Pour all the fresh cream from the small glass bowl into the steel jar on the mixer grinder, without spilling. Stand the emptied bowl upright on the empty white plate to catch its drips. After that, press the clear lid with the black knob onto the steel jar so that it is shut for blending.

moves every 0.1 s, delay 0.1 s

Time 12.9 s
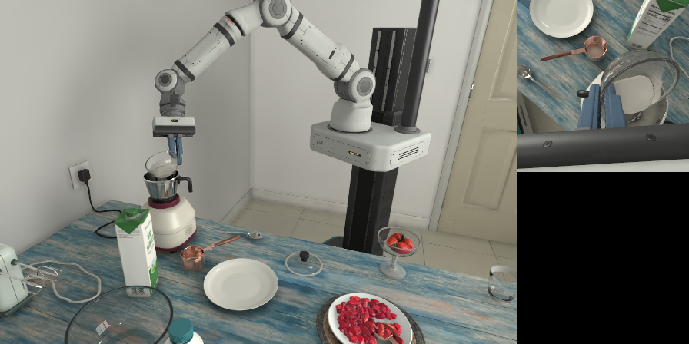C523 R446586468516581443409490460005e509488528

R499499503490500493500
R499497503489500494500
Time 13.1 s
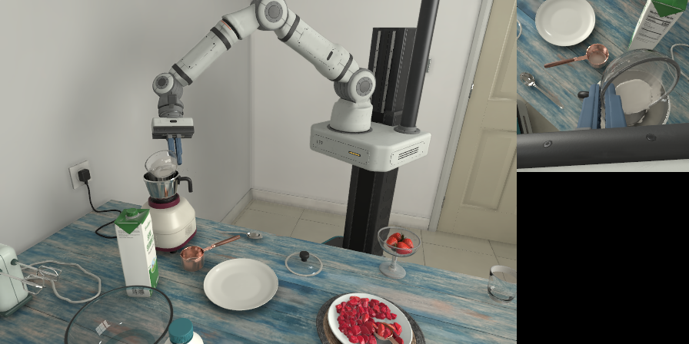C523 R446585468520575437408492461005e507490530

R498497503489500493500
R498497503488500492500
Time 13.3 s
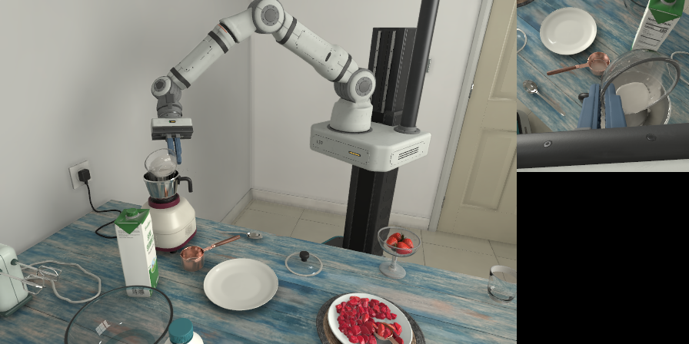C523 R445585469523569431408493462005e504492532

R498498504487500492500
R498497505486500491500
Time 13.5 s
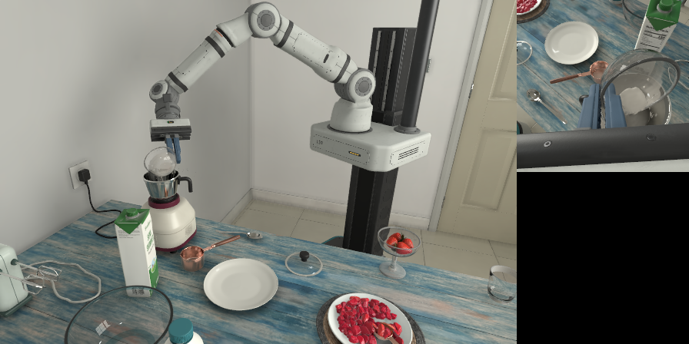C523 R445584470527560425408495462005e502496534

R498496505485500490500
R497497505485500490500
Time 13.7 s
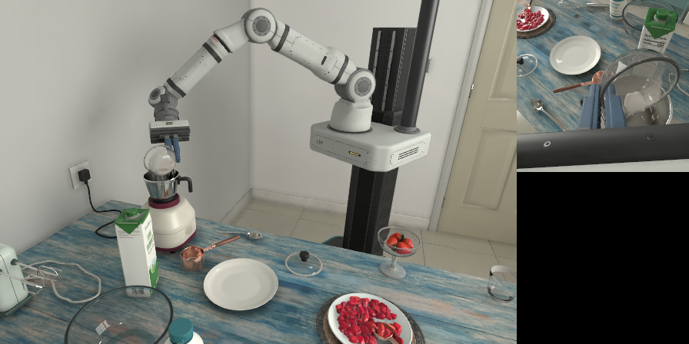C523 R444583471532550419407498463005e499501536

R497498505485500490500
R498498505487500491500
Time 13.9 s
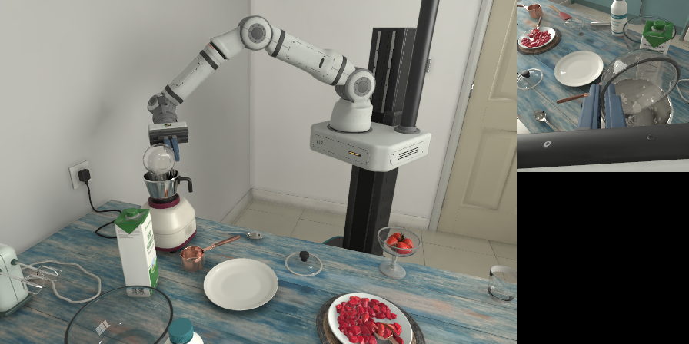C523 R443583472535538414407501463005e496506538

R498498504489500493500
R498499502492500495500
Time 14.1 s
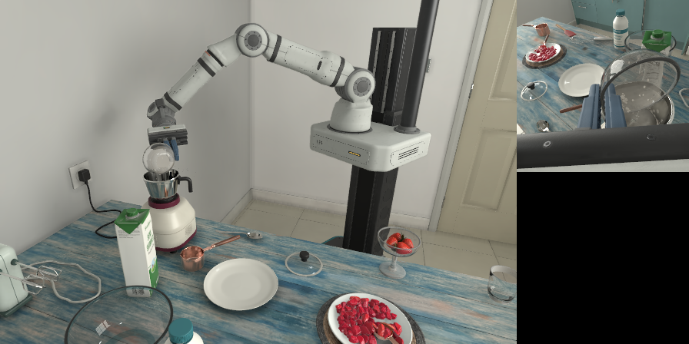C523 R443583473537529412407503462005e494510539

R499500501495500497500
hold
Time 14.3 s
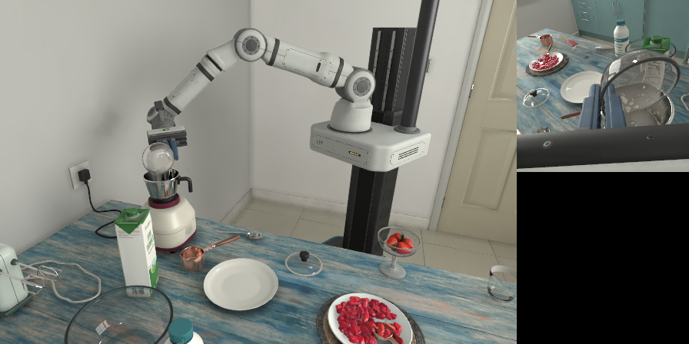C523 R442583473537524411407504462005e493513539

hold
hold
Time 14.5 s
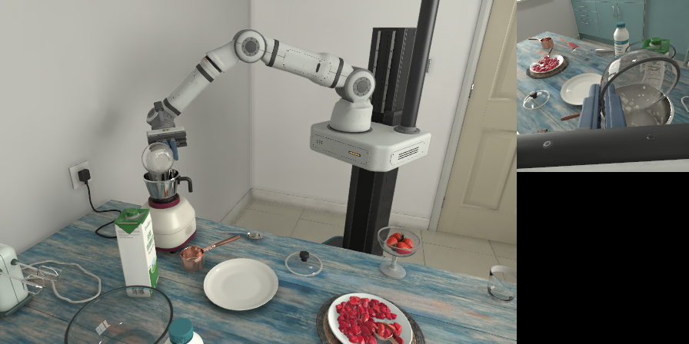C523 R442583473537524410407504462005e493513540

hold
hold
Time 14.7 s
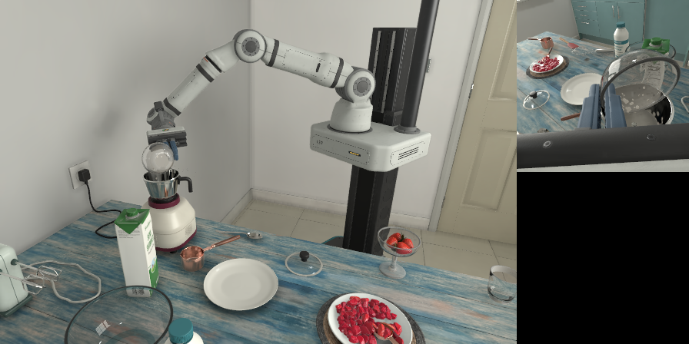C523 R442583473537524410407504462005e493513540

R501499500501500501500
R501500499503500502500
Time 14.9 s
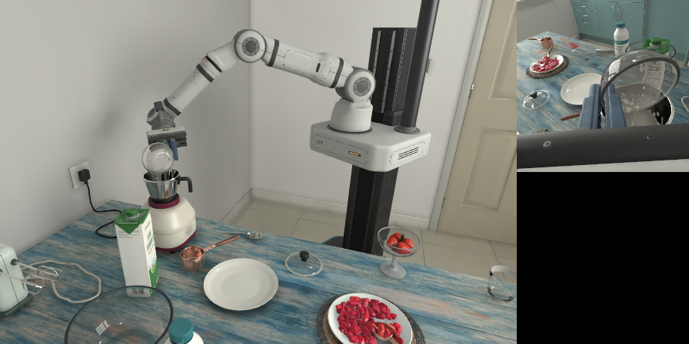C523 R442583473537525411407503462005e493512539

R502500498507500504500
R503500497510500507500
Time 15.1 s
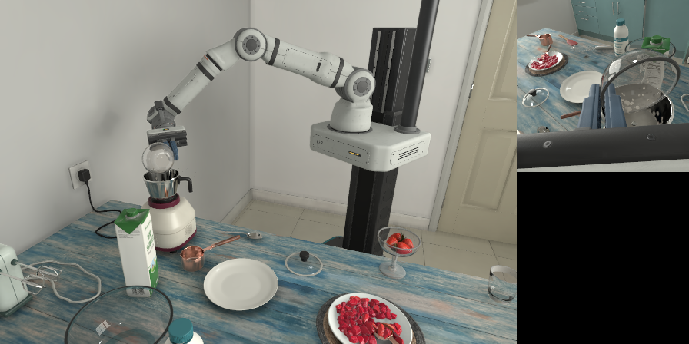C523 R443583472537530412407503462005e494510539

R503499496513500509500
R503499495515500510500
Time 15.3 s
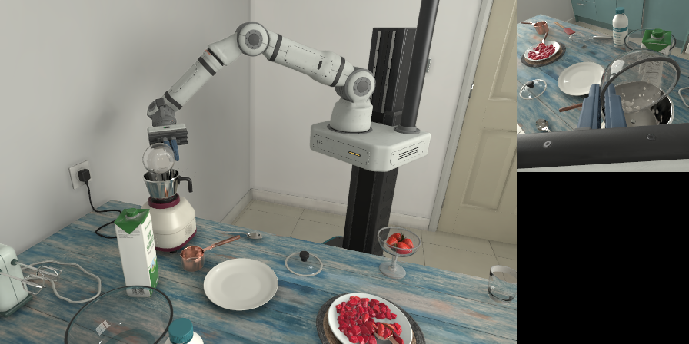C523 R444583471534540415407500463005e496505538

R504499494516500510500
R504500494516500511500
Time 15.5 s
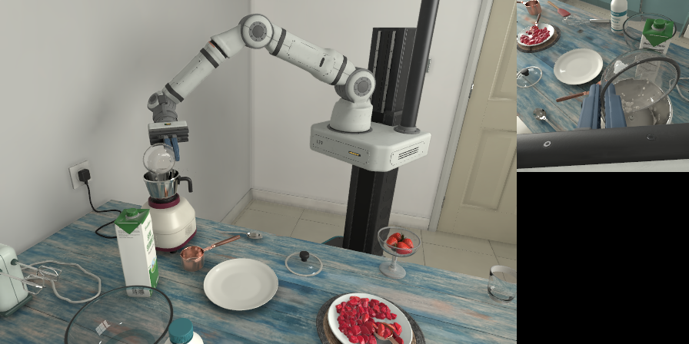C523 R444583470532549419407498463005e498502537

R504499494516500511500
R504499494516500511500
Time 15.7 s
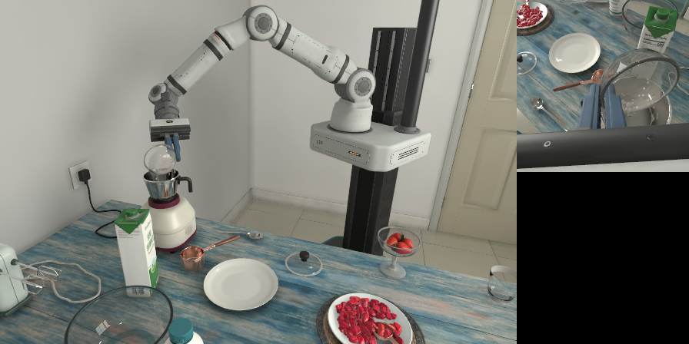C523 R445583469526564427408495462005e503494533

R504499494516500511500
R503498495516500511500
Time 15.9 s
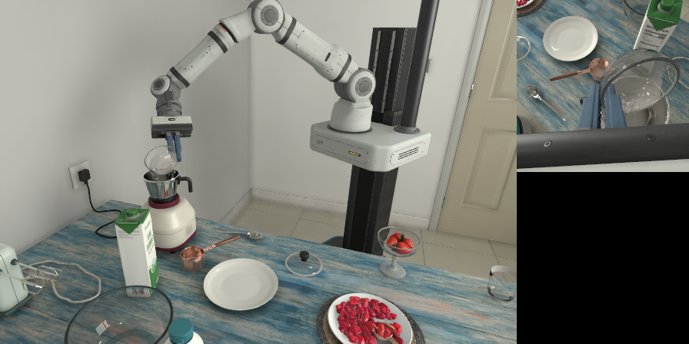C523 R446583468522572434408493462005e505491532

R503496495516500510500
R503494495516500510500
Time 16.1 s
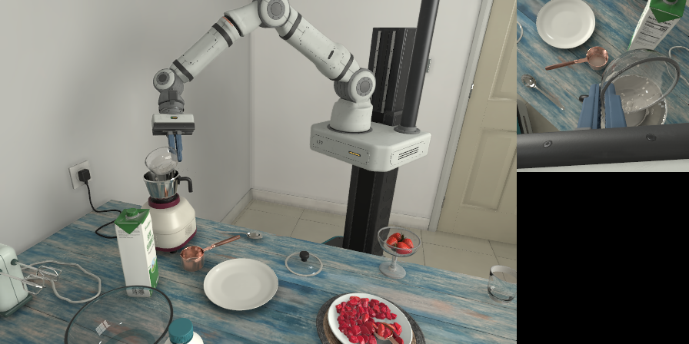C523 R447583466514583445409490460005e511485528

R503494495515500510500
R503494496514500510500
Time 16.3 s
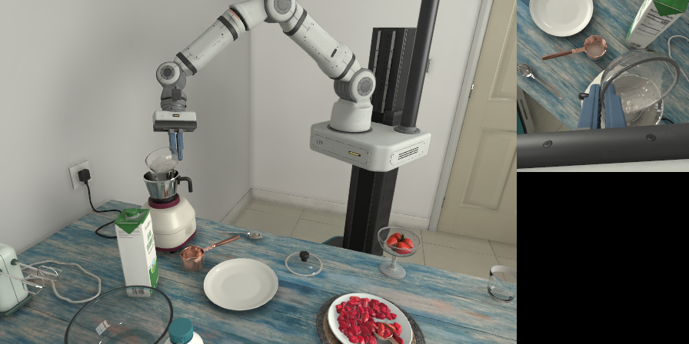C523 R448582465508589455410488459005e515482525

R503494496512499509500
R505494494510498508500
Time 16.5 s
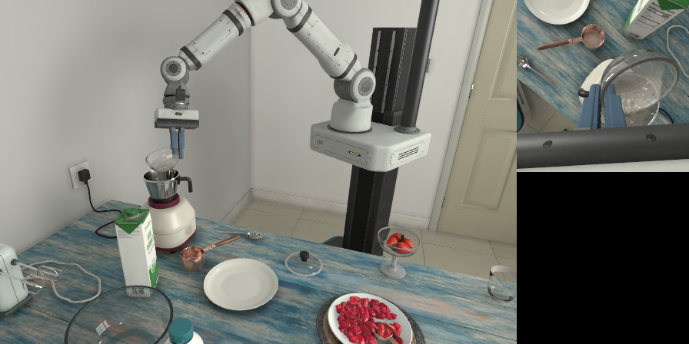C523 R448580465502593464411485457005e518480523

R509495490509496508500
R515496486509493509500
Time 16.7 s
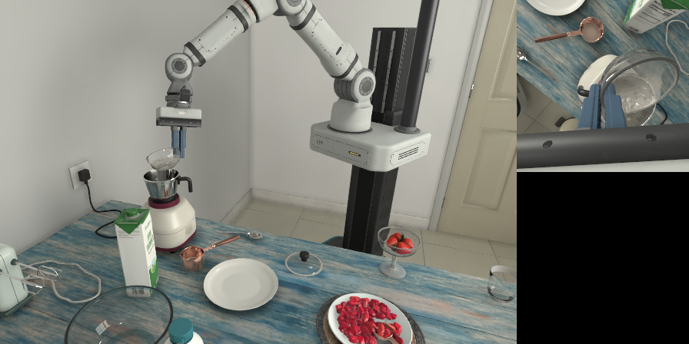C523 R450580463497596471413483454005e521478520

R520499482510492510500
R525504479511491511500
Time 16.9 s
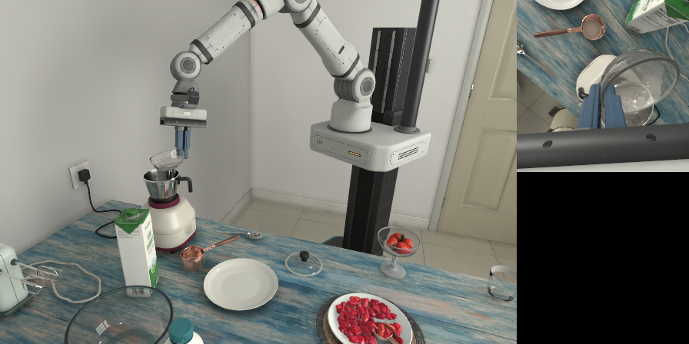C523 R454579459492597477417481447005e525476517

R527508477511490512500
R529513475511490512500
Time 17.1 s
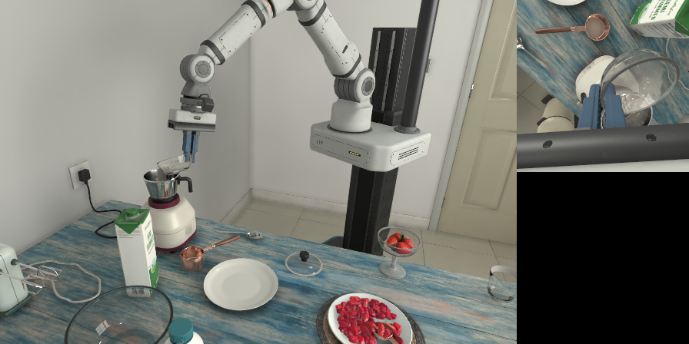C523 R460581454484598485423478439005e530475513

R531518474511490511500
R532523473511490511500
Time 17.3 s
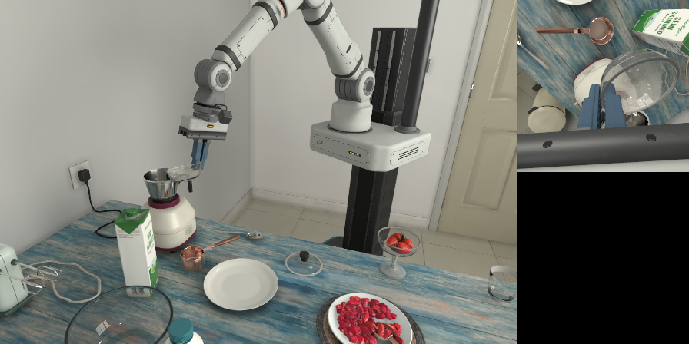C523 R466585449477597492430477432005e534476507

R533527472510491511500
R534530472509492510500
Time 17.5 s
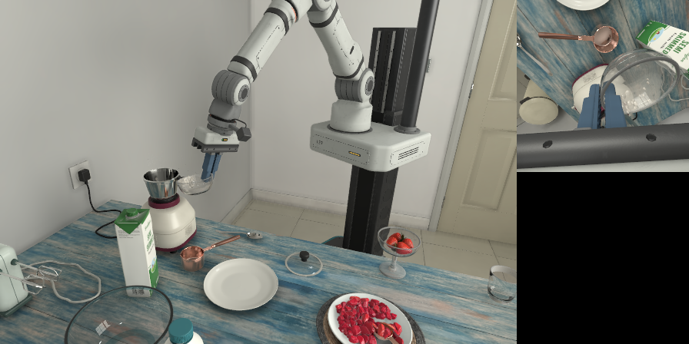C523 R473591443469595497437477426005e538478500

R533533473508494508500
R531535474506495506500
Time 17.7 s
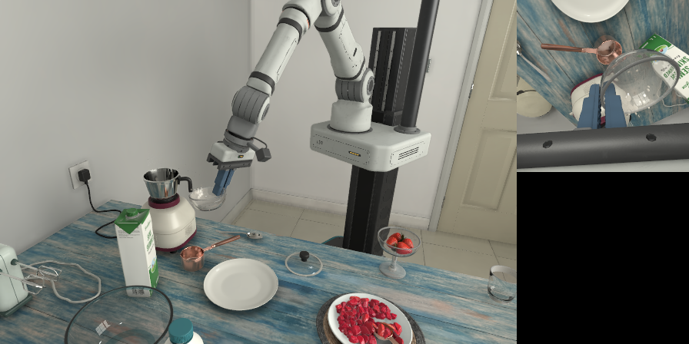C523 R480598437463593502442479421005e542482493

R529538476504495505500
R527541479503496504500
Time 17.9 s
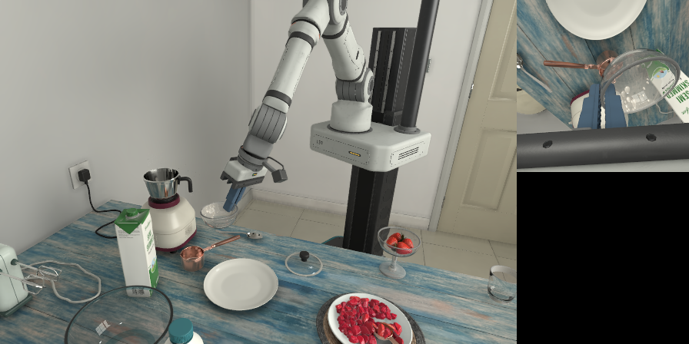C523 R485604433460592504445479419005e543485490

R524545482503498503500
R520547485
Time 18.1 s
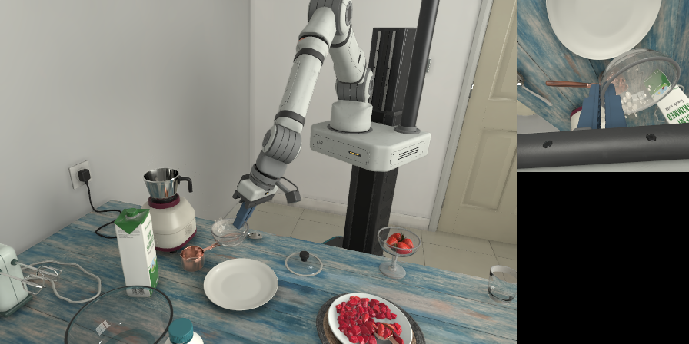C523 R492616428457590505448480417005e546495480

R514543490500499500500
R508536494500499500500
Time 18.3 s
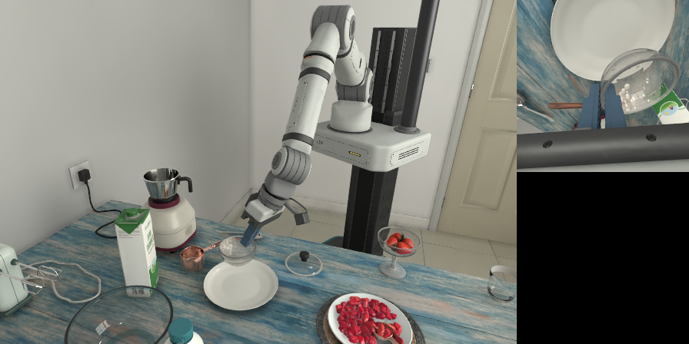C523 R495625425457590506448480417005e547502476

R504526497
R502517499
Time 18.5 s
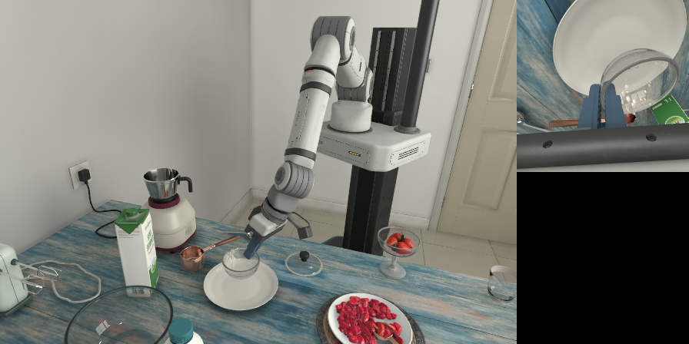C523 R496632424457590506448480417005e547507474

R500507500
hold
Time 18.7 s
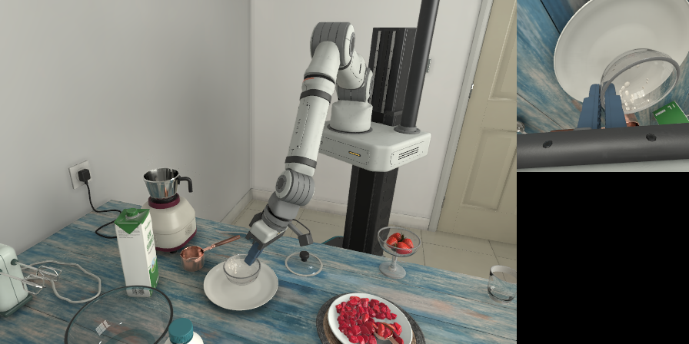C523 R496634424456590506448480417005e546509473

hold
hold
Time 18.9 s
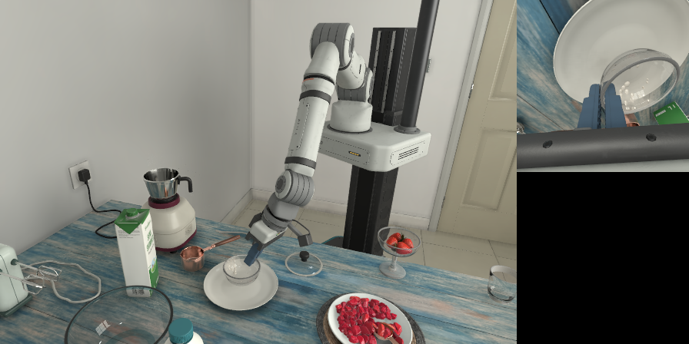C523 R496634424456590506448480417005e546509473

R500504501
R500508501501500501500
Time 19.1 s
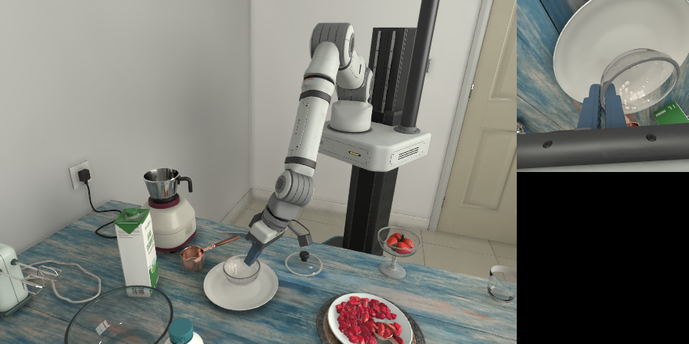C523 R496634424457590506448480417005e546509473

R500511500502500502500
R501510500
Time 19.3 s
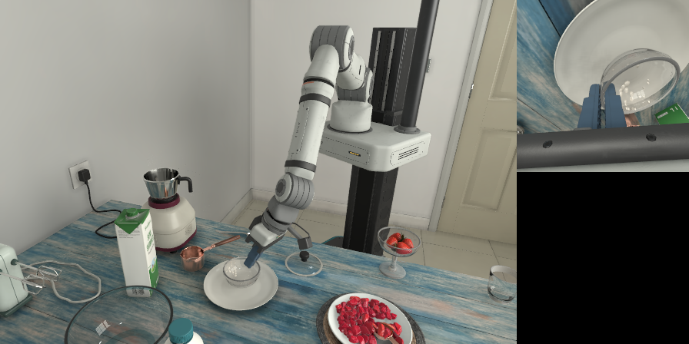C523 R496637424455589507449481416005e546512472

R501508500
R500506500500500500500
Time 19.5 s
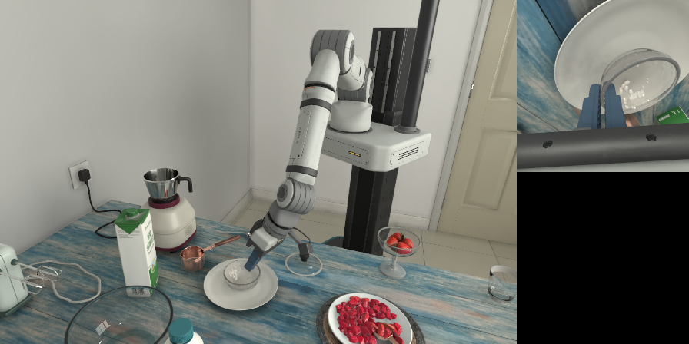C523 R496639425455589507449481416005e546513471

hold
R500502501501500500521
